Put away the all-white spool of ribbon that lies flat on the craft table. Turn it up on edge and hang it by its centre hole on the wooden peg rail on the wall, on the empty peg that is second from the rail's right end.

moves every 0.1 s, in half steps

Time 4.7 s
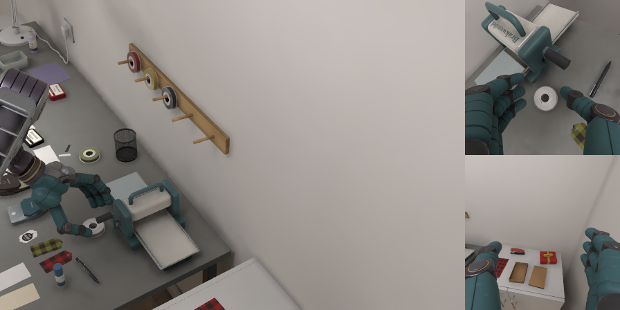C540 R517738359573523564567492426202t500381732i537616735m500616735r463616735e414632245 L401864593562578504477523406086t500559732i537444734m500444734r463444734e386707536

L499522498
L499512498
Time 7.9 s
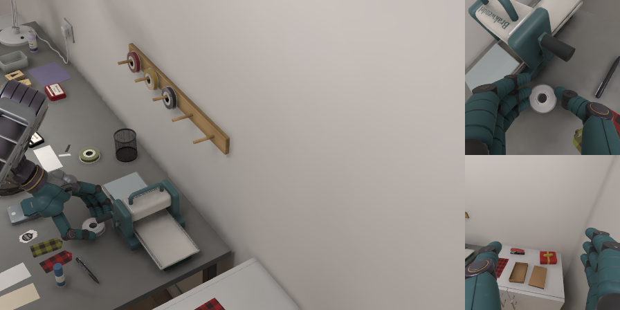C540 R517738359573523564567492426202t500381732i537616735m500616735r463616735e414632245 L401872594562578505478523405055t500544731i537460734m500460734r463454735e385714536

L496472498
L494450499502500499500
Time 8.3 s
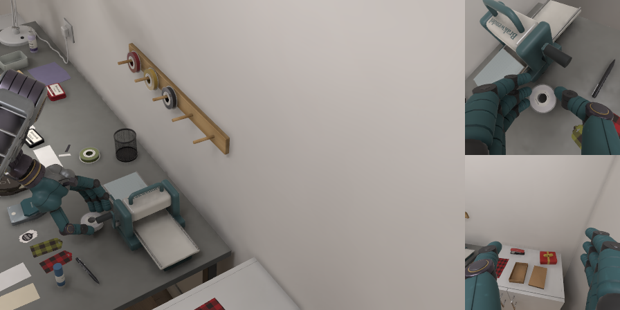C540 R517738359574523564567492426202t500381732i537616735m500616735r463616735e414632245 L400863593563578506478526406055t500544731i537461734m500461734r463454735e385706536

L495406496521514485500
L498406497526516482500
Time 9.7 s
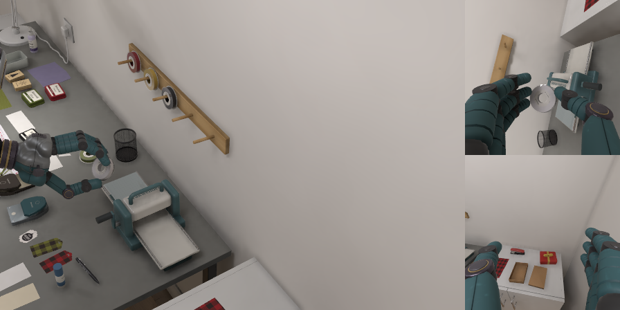C540 R517738359573523564567492426202t500381732i537616735m500616735r463616735e414632245 L410810593593533517476588460055t500544731i537461734m500461734r463454735e368687534

L532442500529518478500
L534444501529516478500
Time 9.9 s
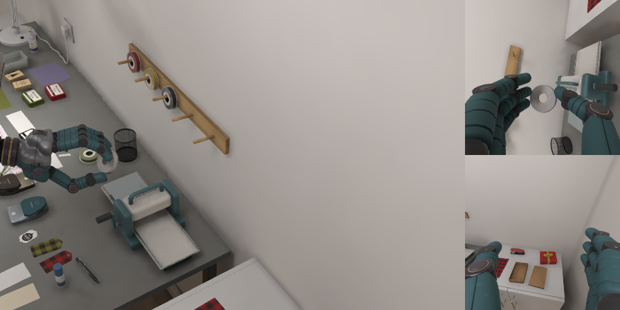C540 R517738359573523564567492426202t500381732i537616735m500616735r463616735e414632245 L414804593596525514480594471055t500544731i537461734m500461734r463454735e366688534

L541444503529514478500
L544446504530514480500
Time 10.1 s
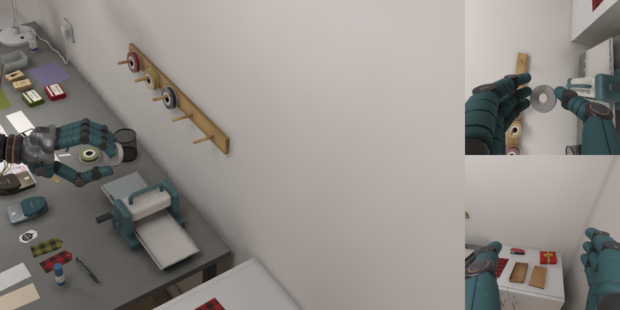C540 R517738359573523564567492426202t500381732i537616735m500616735r463616735e414632245 L418799593598517511486597482055t500544731i537461734m500461734r463454735e366690534

L549444505530516480500
L556444508530516480500
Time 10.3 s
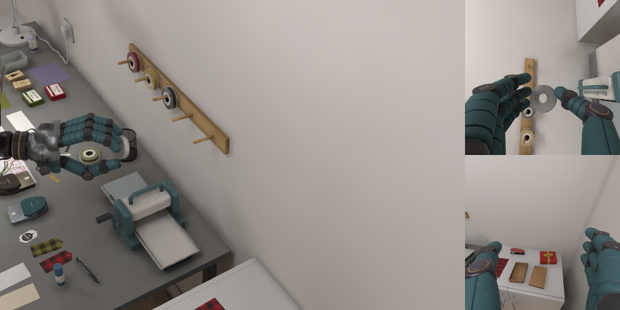C540 R517738359573523564567492426202t500381732i537616735m500616735r463616735e414632245 L424793593599509507491599493055t500544731i537461734m500461734r463454735e366691534

L563446510530514480500
L571454515526512482500e525536507
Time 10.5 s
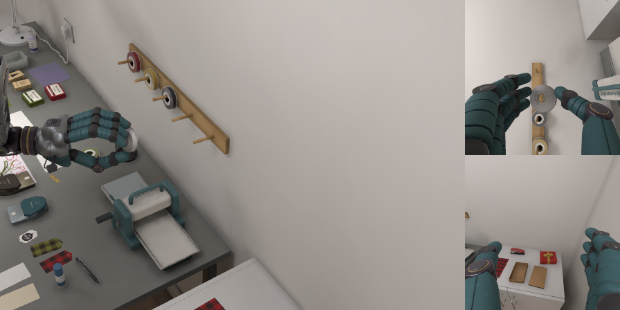C540 R517738359573523564567492426202t500381732i537616735m500616735r463616735e414632245 L430787595600502501498600505055t500544731i537461734m500461734r463454735e368694535

L570460517522512482500e532538505
L562472520515506487500e529534504
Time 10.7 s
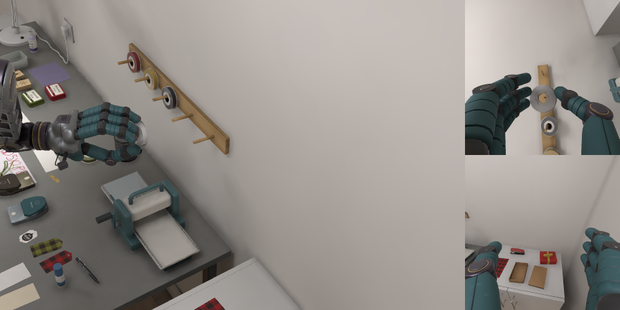C540 R517738359573523564567492426202t500381732i537616735m500616735r463616735e414632245 L438783596600497496504599513055t500544731i537461734m500461734r463454735e371697535

L548484520507502493500e517522500
L529490514
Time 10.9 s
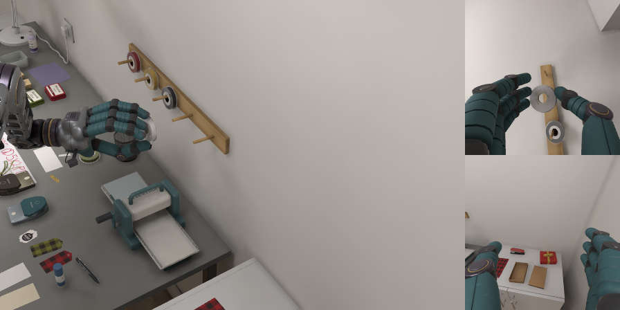C540 R517738360573523564567492426202t500381732i537616735m500616735r463616735e414632245 L444782599600494494507598516055t500544731i537461734m500461734r463454735e373700536

L513492508
L502496503500496500500
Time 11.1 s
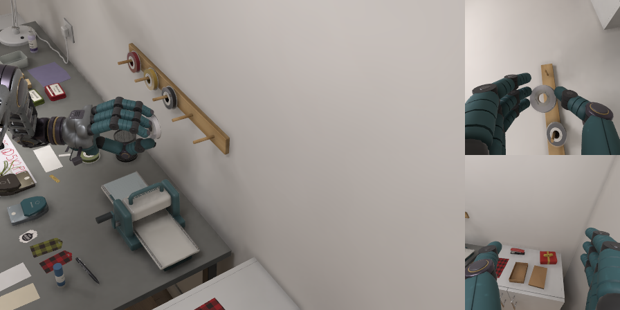C540 R517738359573523564567492426202t500381732i537616735m500616735r463616735e414632245 L446781600600493494507598516055t500544731i537461734m500461734r463454735e374701536

L500498500
hold
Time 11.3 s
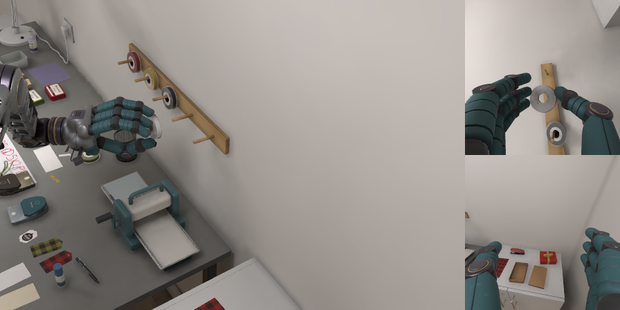C540 R517738359574523564567492426202t500381732i537616735m500616735r463616735e414632245 L446781600600494495507598516055t500544731i537461734m500461734r463454735e374700536

hold
L501496504
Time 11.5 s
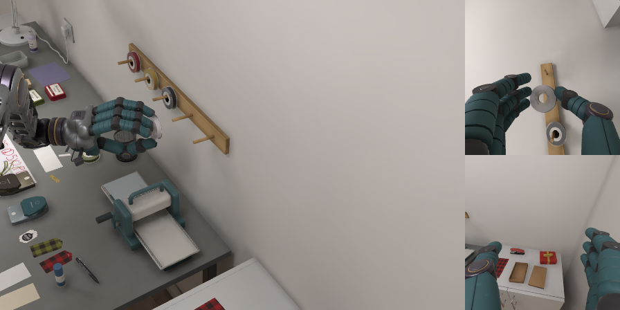C540 R517738359574523564567492426202t500381732i537616735m500616735r463616735e414632245 L446782600600494495507598516055t500544731i537461734m500461734r463454735e374700536

L507498510
L515500514
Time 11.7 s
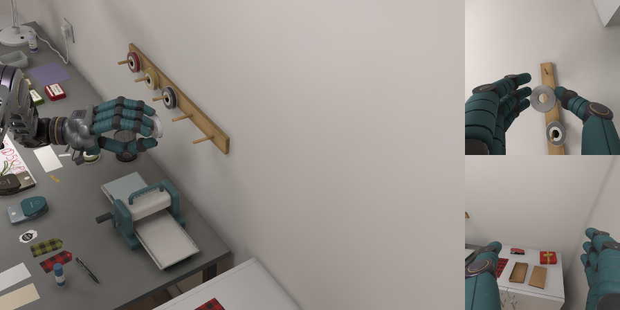C540 R517738359573523564567492426202t500381732i537616735m500616735r463616735e414632245 L447782601600494495507598516055t500544731i537461734m500461734r463454735e374701536

L519502516
L524502520
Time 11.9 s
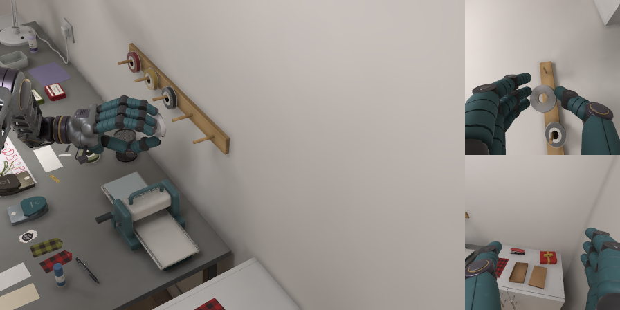C540 R517738359573523564567492426202t500381732i537616735m500616735r463616735e414632245 L450782603600494494507598516055t500544731i537461734m500461734r463454735e375703536

L524500520
L522498519
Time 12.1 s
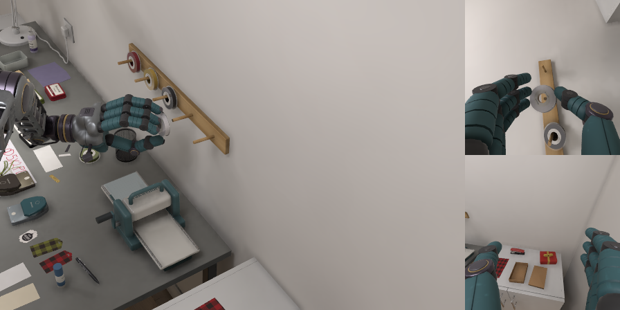C540 R517738359573523564567492426202t500381732i537616735m500616735r463616735e414632245 L452783606600494494507598516055t500544731i537461734m500461734r463454735e376706536

L520498515
L522498514
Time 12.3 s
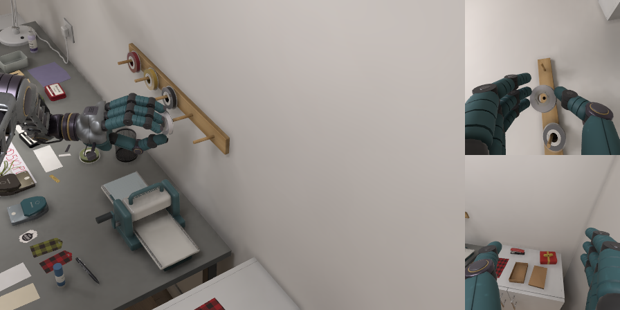C540 R517738359573523564567492426202t500381732i537616735m500616735r463616735e414632245 L455783608600494494507598516055t500544731i537461734m500461734r463454735e377708536

L523498516
L524498517
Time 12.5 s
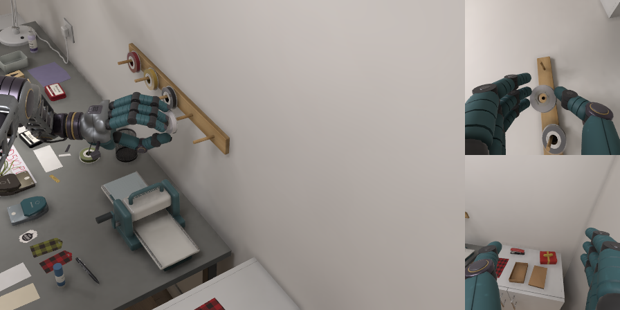C540 R517738359573523564567492426202t500381732i537616735m500616735r463616735e414632245 L457783609600494494507598516055t500544731i537461734m500461734r463454735e378710536

L523500516
L523500516
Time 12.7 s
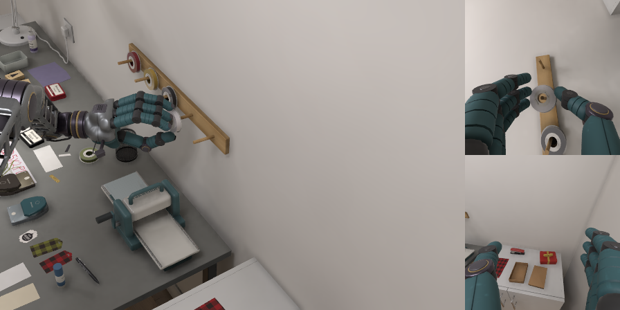C540 R517738359573523564567492426202t500381732i537616735m500616735r463616735e414632245 L460784611600494494507598516055t500544731i537461734m500461734r463454735e379712536

L524498517500496500500
L524498517
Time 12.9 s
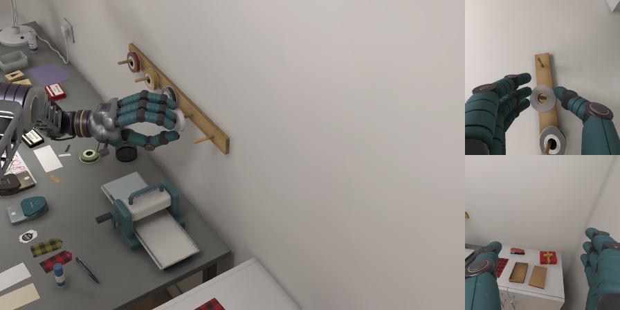C540 R517738359573523564567492426202t500381732i537616735m500616735r463616735e414632245 L463784613600494494507598516055t500544731i537461734m500461734r463454735e380714536

L525498515
L523498516
